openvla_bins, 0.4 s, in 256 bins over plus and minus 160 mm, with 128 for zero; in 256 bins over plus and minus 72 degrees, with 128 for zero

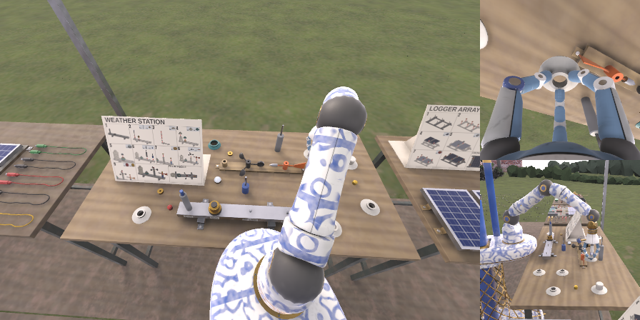R 340 -39 887, 1 63 77, -99 -10 9, 29, tips 0 -23 146, 20 12 146, -18 10 146. Base. Head -14 50. Camera 754, 0 -64 -77

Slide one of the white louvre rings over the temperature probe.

67 131 86 128 116 114 26 128 128 128 128 128 128 128 128 128 128 128 128 128 128
